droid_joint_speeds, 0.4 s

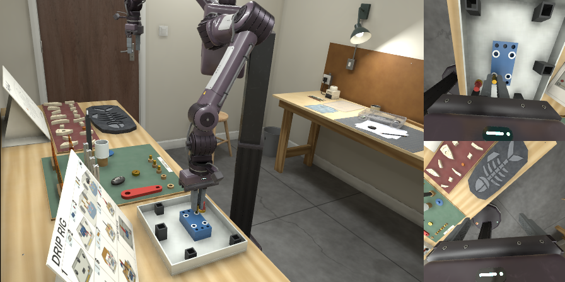R joints 134 30 -128 97 -73 35 149, 504 -182 393, 0 0 -100, 0 -100 0, 110. L joints 62 122 -126 98 -29 8 11, 44 605 73, 0 0 -100, 81 58 0, 10. Torso joints 893. Base. Camera -58 1468 655, 8 -92 -39, -99 -12 8

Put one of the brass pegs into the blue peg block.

[0.00, 0.00, 0.00, 0.00, 0.00, 0.00, 0.00, 0.00, 0.04, -0.07, -0.10, -0.06, 0.07, 0.00, 0.02, 1.00, 0.000, 0.000, 0.000, 0.000]
